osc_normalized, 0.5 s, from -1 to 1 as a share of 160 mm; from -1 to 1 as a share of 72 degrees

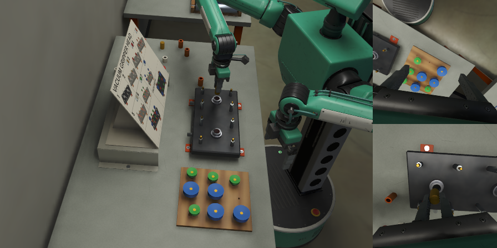R 430 -88 118, 0 0 -100, 10 99 0, 21. L 425 382 264, 0 0 -100, 0 100 0, 110. Base. Camera 945 1016 1151, -23 -65 -72, -96 28 5

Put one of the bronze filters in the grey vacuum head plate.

[-0.001, 0.028, -0.067, 0.000, 0.000, 0.000, 0.79, 0.001, -0.002, 0.000, 0.000, 0.000, 0.000, -1.00, 0.000, 0.000, 0.000]
